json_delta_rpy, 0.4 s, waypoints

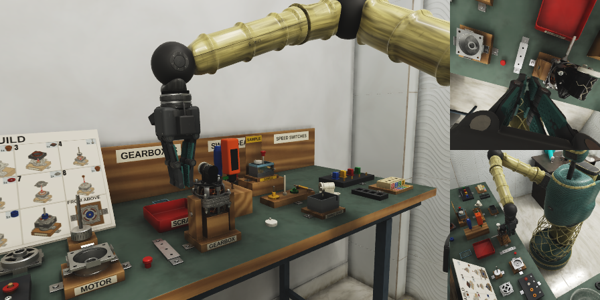R 647 33 175, -1 -1 -100, -19 -98 1, 8. Base. Camera 156 366 315, 72 -68 -14, -69 -72 -3

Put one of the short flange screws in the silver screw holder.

{"arm": {"position": {"x": 48.7, "y": 18.1, "z": -84.7}, "rotation": {"roll": 0.5, "pitch": -0.6, "yaw": 0.4}, "grip": 0.00}, "base": {"forward": -0.1, "left": 0.0, "turn_left": 0.0}}
